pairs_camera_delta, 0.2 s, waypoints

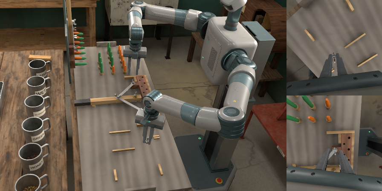R -60 -138 1839, -9 76 64, 100 5 8, 34. L 19 216 1488, -9 76 64, -96 -24 15, 15. Base. Camera 1204, 8 -76 -64

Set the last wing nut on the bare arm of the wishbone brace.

R: position x=-13 y=-18 z=+25 rotation rx=+2.0 ry=-17.2 rz=-15.2 grip=-3 | L: position x=-10 y=-46 z=+47 rotation rx=+0.2 ry=+0.2 rz=-0.1 grip=-15 | base forward=+0 left=+0 turn_left=+0.0
